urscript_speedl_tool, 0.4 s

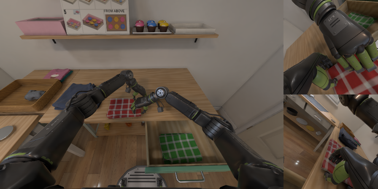R -20 549 362, -17 99 0, -99 -17 -2, 44, tips 15 18 124, 21 76 125, 4 76 125, -13 77 122, -27 79 109. L -23 548 475, -17 98 0, -98 -17 -2, 43, tips 15 -18 124, 21 -76 126, 4 -76 125, -12 -76 122, -28 -78 109. Base. Head 0 46. Camera 1431, 0 72 69, 100 0 0

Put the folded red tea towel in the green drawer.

speedl(in_tool([0.000, 0.000, 0.009, 0.00, 0.00, 0.00]), a=5) # right
rq_move(140) # right
set_thumb([0.000, 0.000, 0.000]) # right
set_index([0.000, 0.000, 0.000]) # right
set_middle([0.000, 0.000, 0.000]) # right
set_ring([0.000, 0.000, 0.000]) # right
set_little([0.000, 0.000, 0.000]) # right
speedl(in_tool([0.000, -0.001, 0.013, 0.00, 0.00, 0.00]), a=5) # left
rq_move(139) # left
set_thumb([0.000, 0.000, 0.000]) # left
set_index([0.000, 0.000, 0.000]) # left
set_middle([0.000, 0.000, 0.000]) # left
set_ring([0.000, 0.000, 0.000]) # left
set_little([0.000, 0.000, 0.000]) # left
set_base([0.000, 0.000, 0.000])
set_head([0.00, 0.00])
